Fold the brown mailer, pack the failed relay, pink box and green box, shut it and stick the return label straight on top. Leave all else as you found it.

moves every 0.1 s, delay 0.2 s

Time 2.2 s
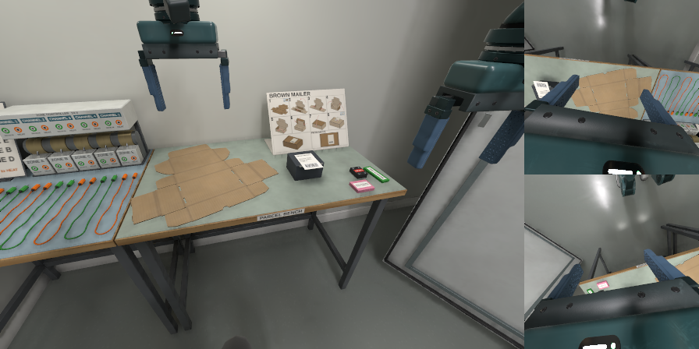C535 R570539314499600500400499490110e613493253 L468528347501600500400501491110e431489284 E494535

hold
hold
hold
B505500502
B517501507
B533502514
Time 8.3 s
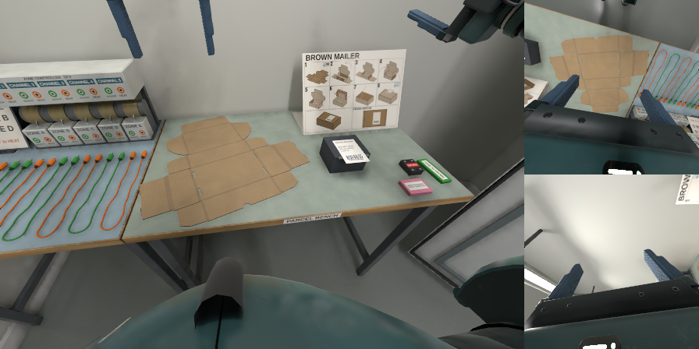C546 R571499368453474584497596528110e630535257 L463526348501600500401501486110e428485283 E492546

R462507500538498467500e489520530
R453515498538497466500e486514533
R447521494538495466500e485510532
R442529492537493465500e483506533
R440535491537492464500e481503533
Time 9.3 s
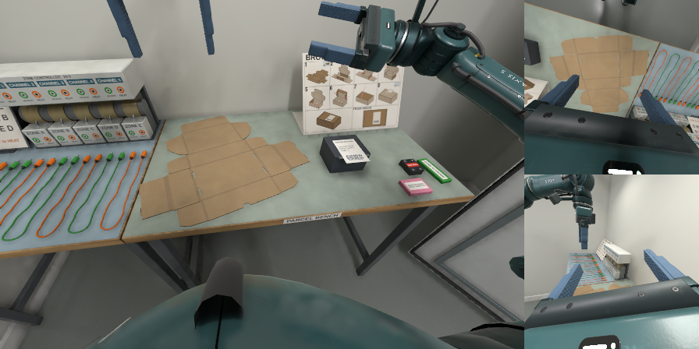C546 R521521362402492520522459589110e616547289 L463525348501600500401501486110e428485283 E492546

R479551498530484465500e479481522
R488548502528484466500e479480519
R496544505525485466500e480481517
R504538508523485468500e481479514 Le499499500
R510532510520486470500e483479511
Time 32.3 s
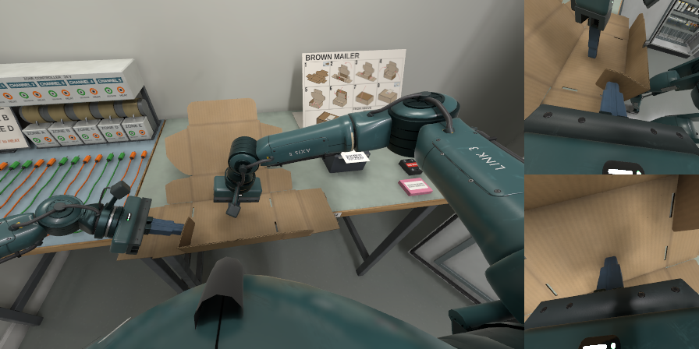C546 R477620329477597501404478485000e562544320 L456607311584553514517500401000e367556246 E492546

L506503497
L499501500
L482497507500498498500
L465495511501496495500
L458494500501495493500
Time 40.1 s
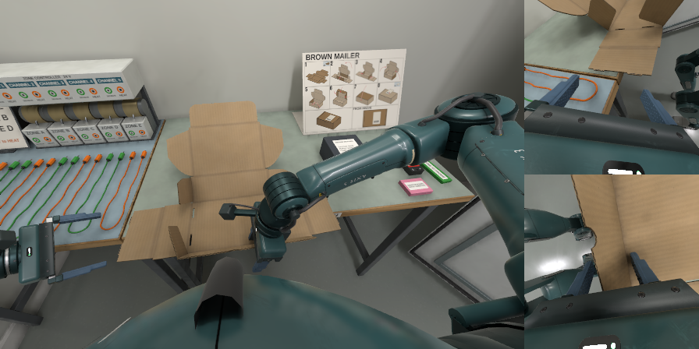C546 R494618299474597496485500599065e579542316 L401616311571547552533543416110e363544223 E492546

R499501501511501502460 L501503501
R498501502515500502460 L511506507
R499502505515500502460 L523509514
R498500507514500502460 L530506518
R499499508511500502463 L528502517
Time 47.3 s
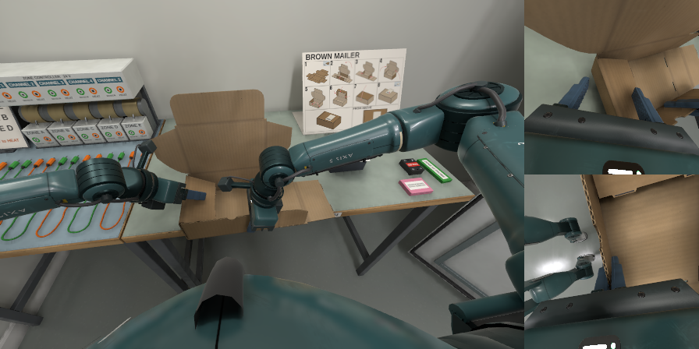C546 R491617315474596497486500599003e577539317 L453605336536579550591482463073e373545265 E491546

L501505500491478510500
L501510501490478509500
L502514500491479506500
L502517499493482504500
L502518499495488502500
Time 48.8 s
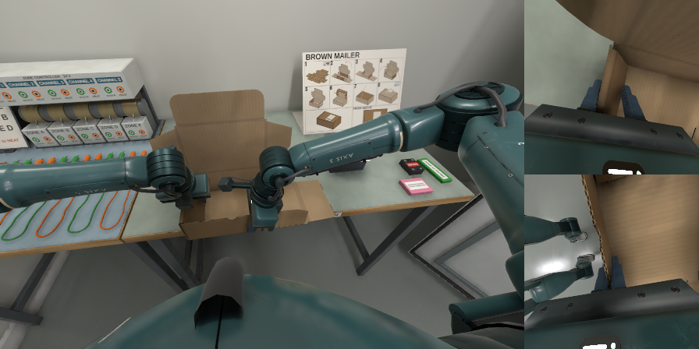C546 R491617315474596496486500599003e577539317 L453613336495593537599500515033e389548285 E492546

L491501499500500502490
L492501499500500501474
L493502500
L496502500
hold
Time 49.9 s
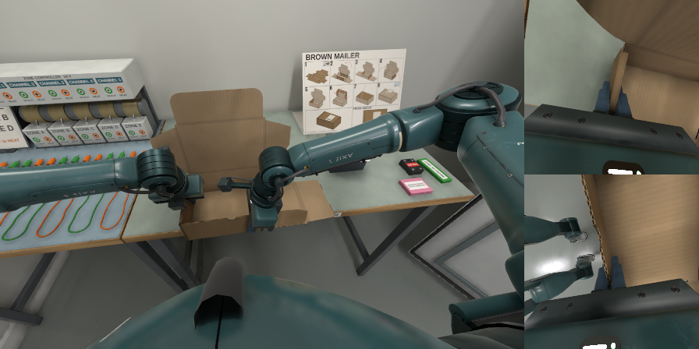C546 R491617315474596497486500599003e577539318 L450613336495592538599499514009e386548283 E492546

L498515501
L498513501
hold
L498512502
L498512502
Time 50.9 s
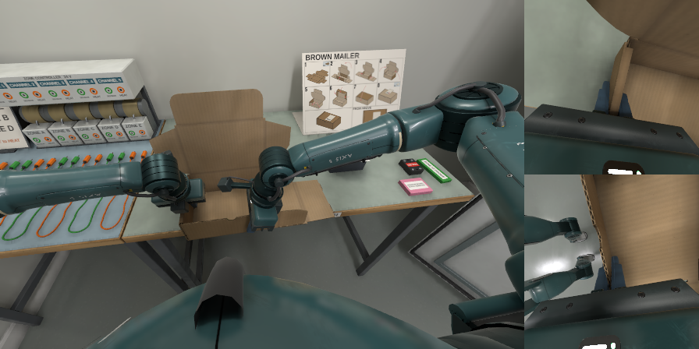C546 R491617315474596497486500599003e577539318 L450617335496593535599499515009e387549284 E492546

hold
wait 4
R500500501500500500510 L498506502502499501490
R501497500 L498501502
R501482500499501500500 L498500502
R500464500
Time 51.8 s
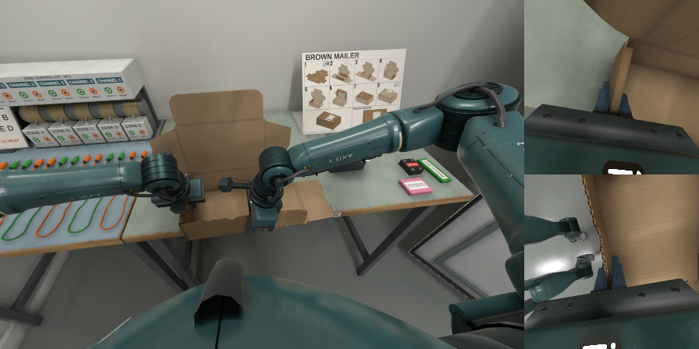C546 R491617315474597497486500599009e576539317 L450617335496594535599499515009e387549283 E492546

R499455501
R503457502500500501500
R522471513499500506500
R543486525498499511500
R555494532497499515500e568513462
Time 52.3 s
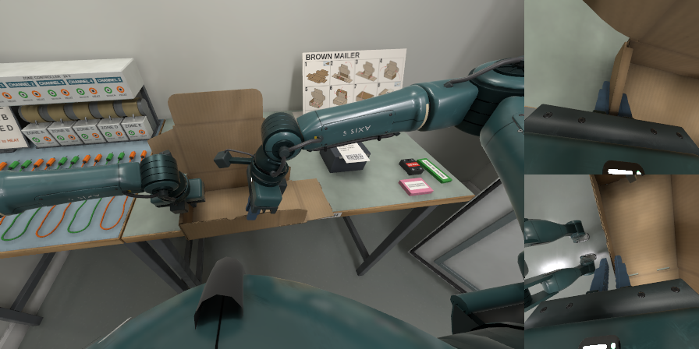C546 R492598315473596496486500599013e580531316 L450617335495593536599499515009e387549283 E491546

R555496533498500515500
R551496537498500515500
R546498542498499515500
R529504552498499515500
R509510560498499513500
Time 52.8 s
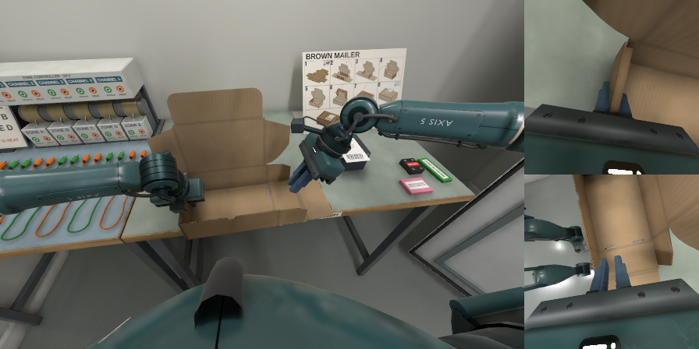C546 R520594333449586493486500599013e609536298 L450616335495593536599499515009e387549283 E492546

R497514564498499512500
R491516561499500511500
R477525541500500508500e461519527
R462533517500500504500
R471527492500504501500 L500501501501500501500
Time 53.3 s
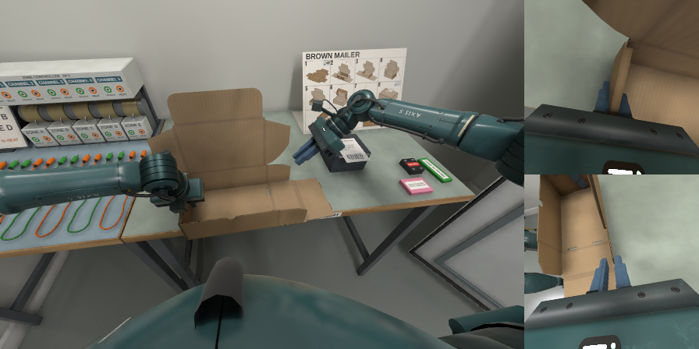C546 R523601363430571490486500599013e602547303 L450616335495593536599499515009e387549283 E492546

R492513474500509500500
R502503465501514500500
R496502462500515500500 L499500500
R485501466500517500500
R476500471500518500500
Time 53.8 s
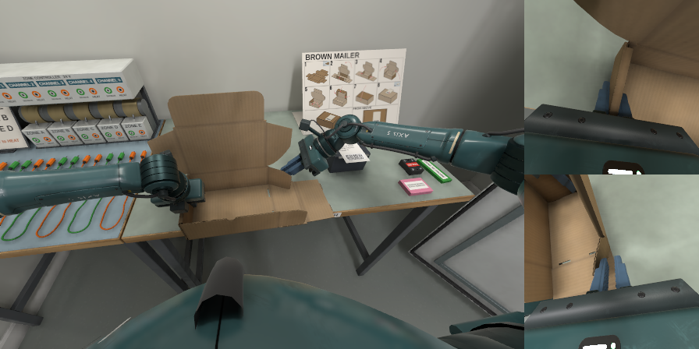C546 R515610357428570498498500600012e602550303 L450617335496593536599499514009e387549283 E491546

R469499478500516501500
R466499486499513501500
R467499495499511501500e479496517
R469500502500510500500e479507515
R475500507500510500500
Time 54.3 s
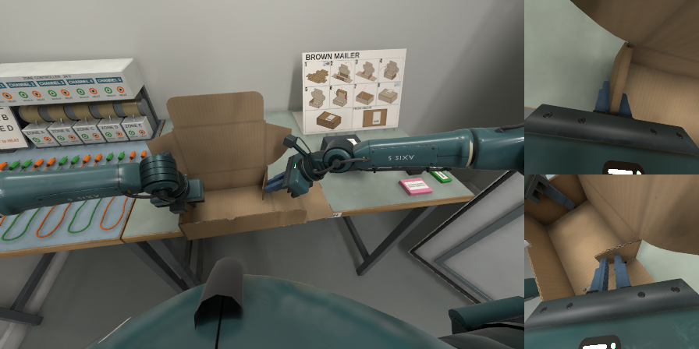C546 R503610344431569519526500597013e604542303 L450617335495593537599499515009e387549283 E492546

R481500511500510500500
R489500512500509500500
R493500511500506500500
R496500507500504501500
R499500502500501501500
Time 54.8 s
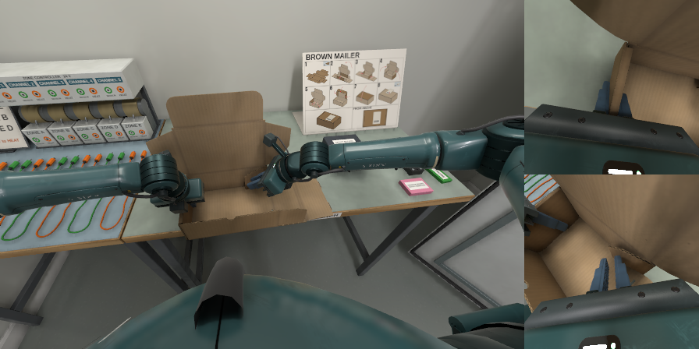C546 R491609347435570531543500590013e595547308 L450617335495593536599499516009e387549283 E492546

R510500493500495500500
R521501484500488499500
R529501486500485499500
R531501495500485500500
R531500501500486500500e521505483
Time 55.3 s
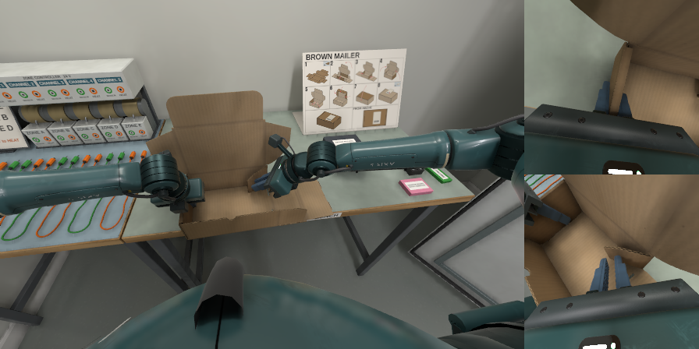C546 R496610344433570525535500594013e598545307 L450617335495593537599499516009e387549283 E492546

R535500505500484500500e523522478
R540500505500482500500
R546498493500485501500
R546495476500489501500
R540496460500493500500
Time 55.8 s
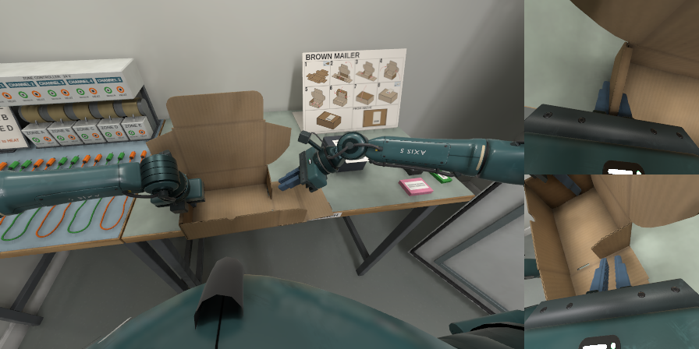C546 R512610345429570508511500599013e609548297 L450617335495593537599499515009e387549283 E492546

R531498451500495500500
R519500445500496500500
R507501445500497500500
R484504456
R466506473499498500500
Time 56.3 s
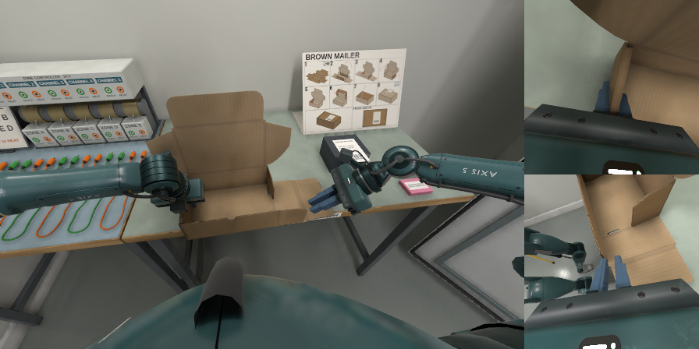C546 R531608322428569498497500600013e623546277 L450617335495593537599499515009e387549283 E492546

R470504500
R486501523500498500500e486502525
R491500534500497500500e484502526
R486500534500495499500
R476500527500494500500
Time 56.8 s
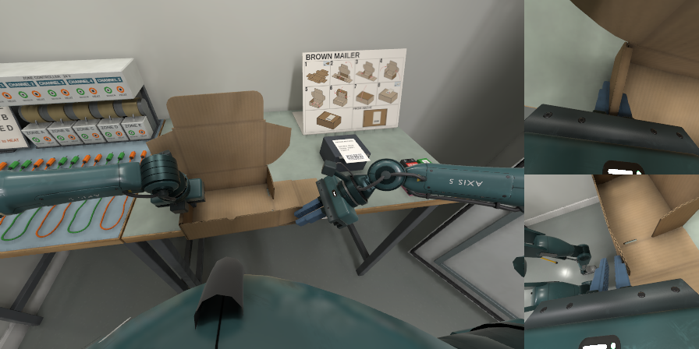C546 R520609319428569496494500600012e621547281 L450617335495593536599499516009e387549283 E492546

R469500519501494500500
R465500509501493500500
R465500502500491500500
R467499494500490500500
R471500488500491500500
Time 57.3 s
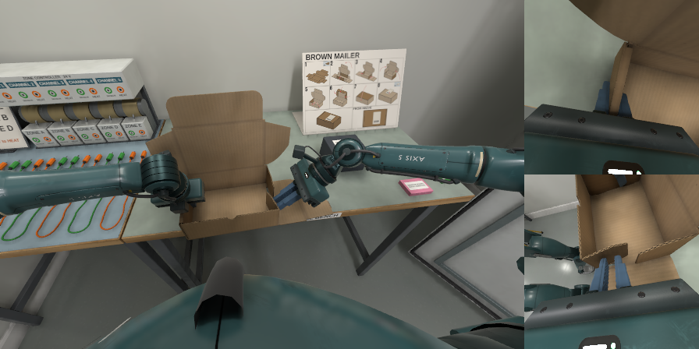C546 R506610329429569487482500598013e609551297 L450617335495593536599499516009e387549283 E492546

R482500485501492500500
R492500485500493500500
R497500486500495500500
R497500489500497500500
R498500493
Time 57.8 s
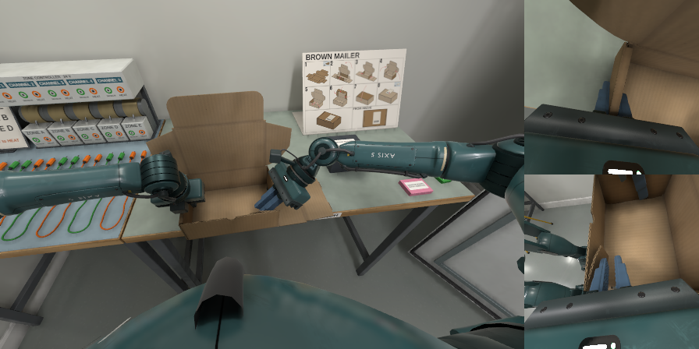C546 R496610323432569476467500594012e600553304 L450617335495593537599499515009e387549283 E492546

R500500499
R505500510499505501500
R512500521500511501500e510494494
R526500523500515500500
R533500517500514500500
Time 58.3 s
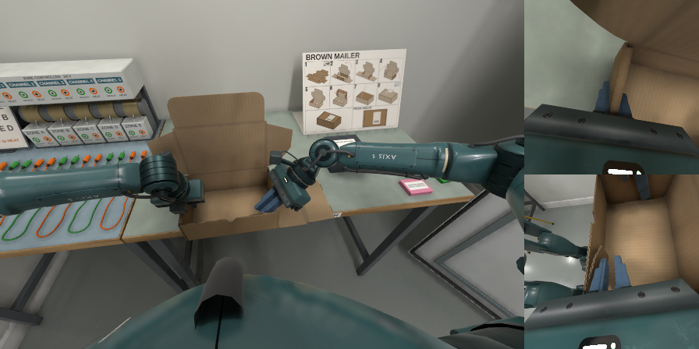C546 R497609324431569478470500595012e600553304 L450617335496593536599499514009e387549283 E492546

R524501508500509500500
hold
R500500500
hold
R500500500
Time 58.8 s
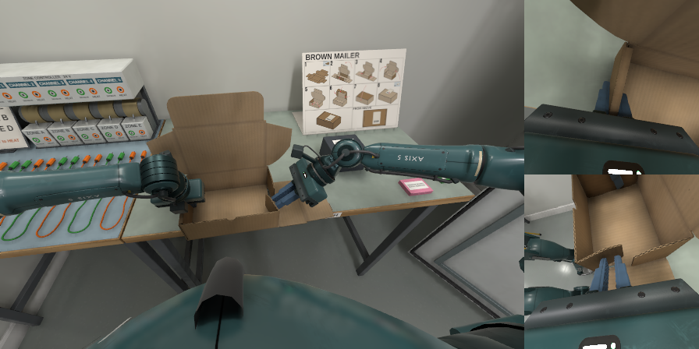C546 R507610329429569490486500599013e608551297 L450617335495593536599499515009e387549283 E491546

hold
hold
hold
R521500499496508501537
R540499497491517502500
R543498490486523503500
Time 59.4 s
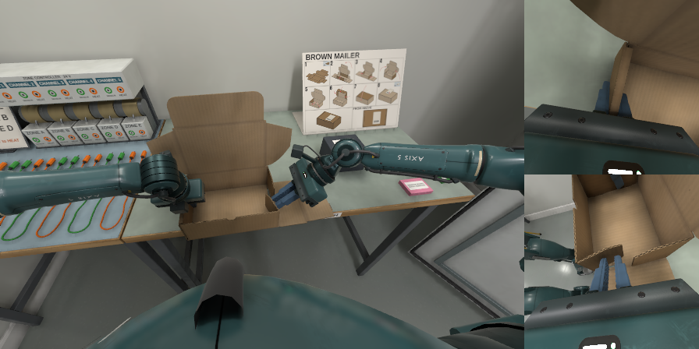C546 R508609329429569490486500599013e608551297 L450617335495593536599499515009e387549283 E491546

R534497483481523504500
R528497480478523505500
R526497480477523506500
R525498480478523506500
R525501482478523506500
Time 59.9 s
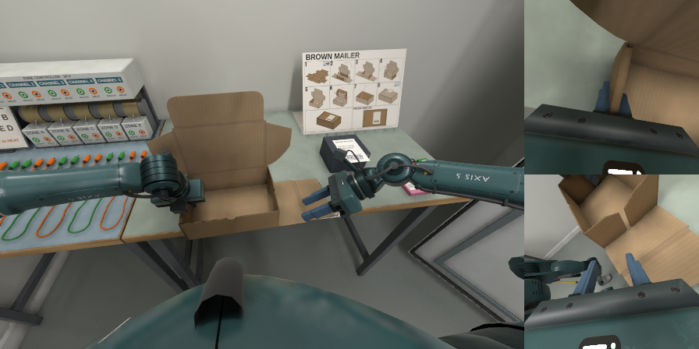C546 R527608322422563500525530592050e622547278 L450617335495593536599499515009e387549283 E492546

R524506486478523505500
R524513490478523505500
R524519495479523505500
R524524498479523504500
R524527500479524504500
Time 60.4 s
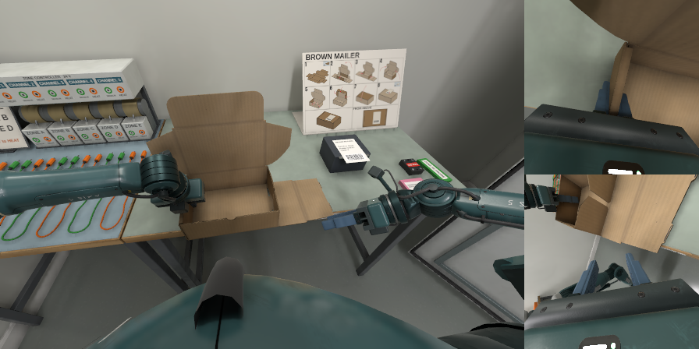C546 R540611314418557510552565555050e629543262 L450617335495593536599499515009e387549283 E492546

R524529501479524504500
R523529503480524504500
R520528507481523503500
R507525522485518502500
R493517534490511502500
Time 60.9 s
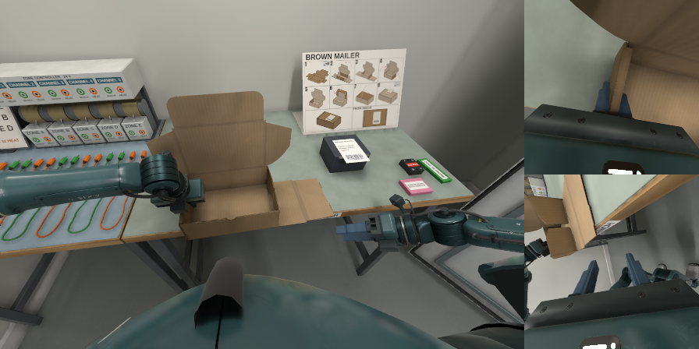C546 R552626315421557524559581502050e630543258 L450617335495593536599499515009e387549283 E492546

R489496527497504500500
R492474511503498499500
R491462502507493499500
R485461502509489500500
R475460504510486500500
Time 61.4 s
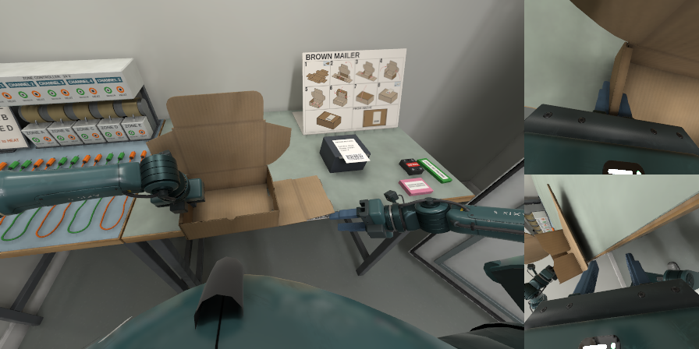C546 R550624325424558528558581489049e628546264 L450617335495593537599499515009e387549283 E492546

R468459504510485501500
R460461505510485501500e494498520
R455467507509485502500e490499530
R451476510509484503500
R450486511507485504500
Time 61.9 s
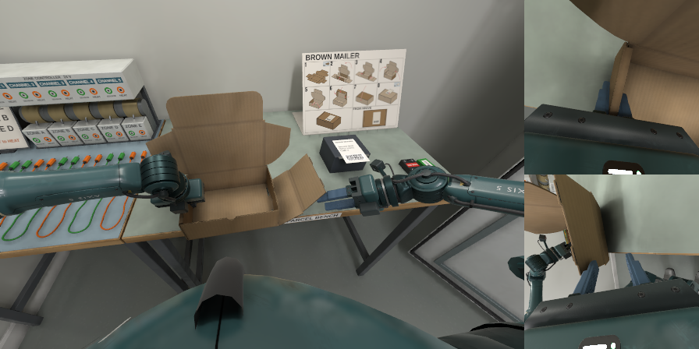C546 R535604327417554518556581517049e628544266 L450617335495593537599499516009e387549283 E491546

R451496503505488504500
R455503493503491503500
R464504493500496499500
R475502499498501494500
R484500502497504488500
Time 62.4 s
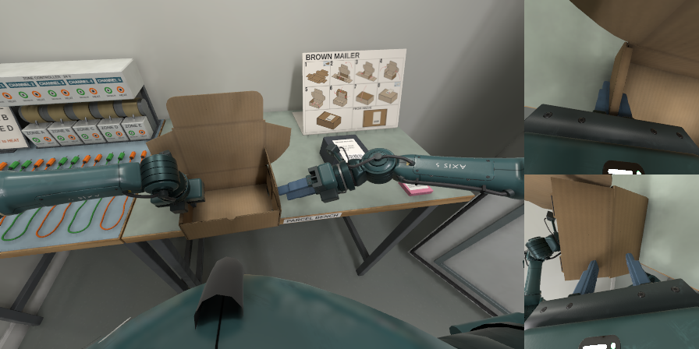C546 R510600329412548504545581536049e618547286 L450617335495593537599499515009e387549283 E492546

R490502501498505484500e478455525 Le503501502
R495503502499506482500e473446525
R498504502500507481500e470447521
R499506502500506480500e469458518
R499508504501506480500e468472517
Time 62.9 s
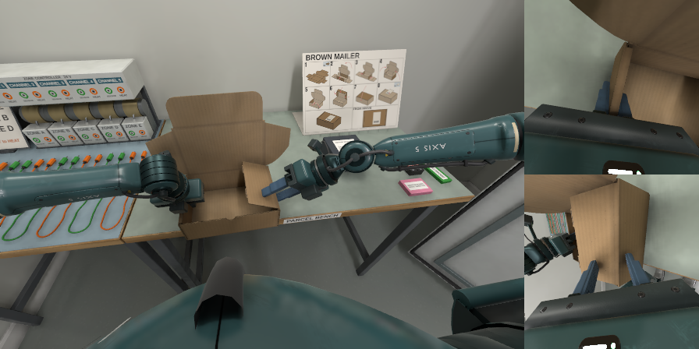C546 R504601329426567507566569530050e608532298 L449617335495593536599499515009e387549283 E492546

R498510512504507477500e466484519
R498511521508508475500e464496521
R497513523510508476500e461502521
R496514521511508479500e459501519
R496516518510508481500e455498517
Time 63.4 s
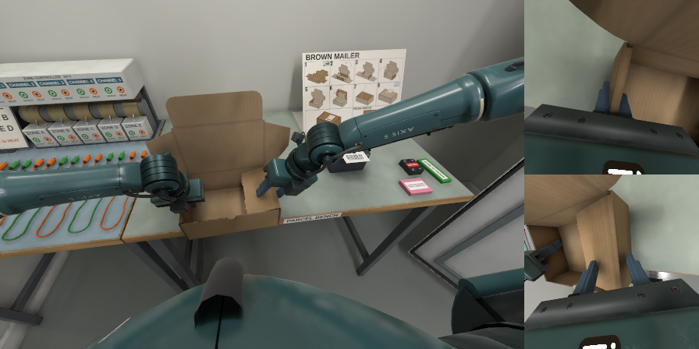C546 R503605334459589519590536525050e592519308 L450617335495593536599499516009e387549283 E492546

R497518516509507482500
R499520512507506486500
R500519509505504490500
R501512505502503494500
hold
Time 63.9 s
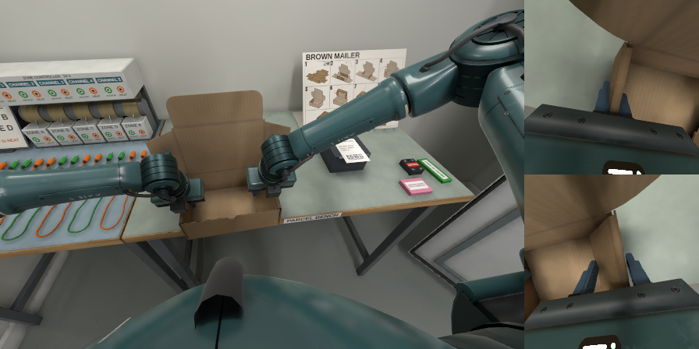C546 R501612341489593535598506518050e570519317 L450617335495593536599499516009e387549283 E492546

hold
hold
R502502501500499500460
R504503501500499500460e507506500
R507503501500500500460e512509500
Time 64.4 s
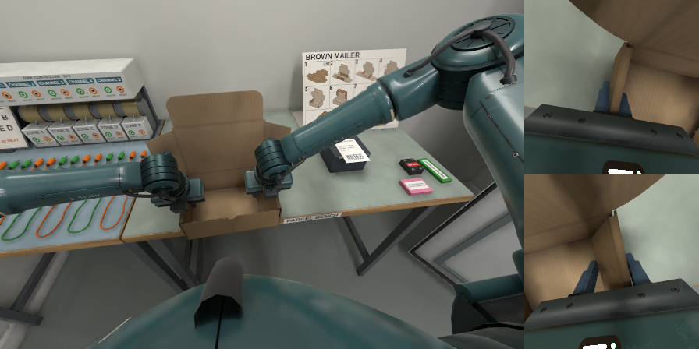C546 R501615342494593537599500515050e566521318 L450617335495593536599499516009e387549283 E491546

R508501502500501500460e511510500
R508501501
R509501502
hold
R502502501
